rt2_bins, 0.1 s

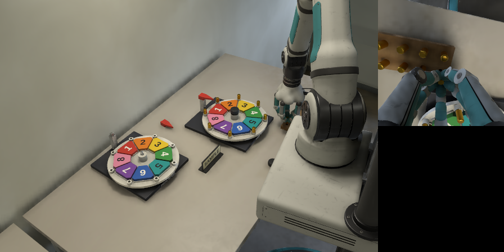R 234 -361 50, 0 0 -100, 79 61 0, 6, tips 0 -11 146, 10 -3 147, 7 9 146, -7 9 146, -11 -3 146. Base. Camera 13 726 912, 40 -67 -63, -89 -46 -7

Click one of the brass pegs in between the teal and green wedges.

0 131 132 137 128 128 128 222 128 128 128 128 128 128 128 128 128 128 128 128 128 128 128 128 128 128
